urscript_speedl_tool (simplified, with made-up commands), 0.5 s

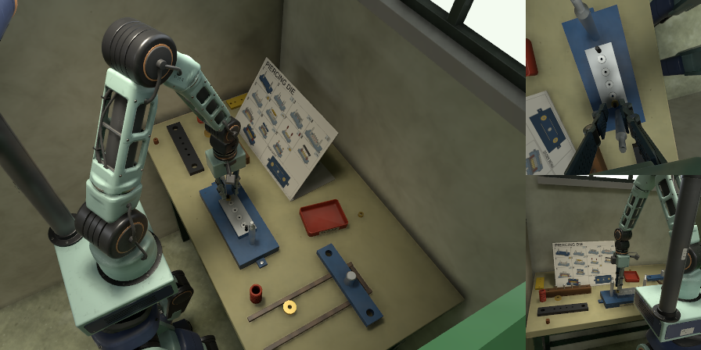R -86 1002 689, 0 100 1, -89 0 -46, 26. Base. Camera 1099, 1 80 60, 100 -2 0

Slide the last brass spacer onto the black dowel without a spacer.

speedl(in_tool([0.082, -0.138, -0.065, 0.00, 0.02, 0.59]), a=5)
rq_move(200)
set_base([0.000, 0.000, 0.000])
